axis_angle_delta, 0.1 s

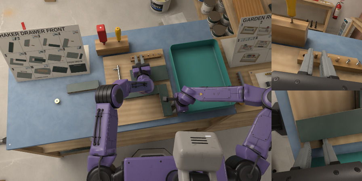R 397 -91 888, -2 15 -99, 99 13 0, 30. L 692 90 913, 95 12 -30, 12 -99 1, 20. Base. Camera 86 125 2066, 33 -1 -94, -4 -100 0

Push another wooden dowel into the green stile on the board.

right position: 0.0 0.0 0.0
left position: 1.0 0.1 -0.6; rotation: -0.36 -0.35 -0.87 0.2
base: 0.0 0.0 0.0
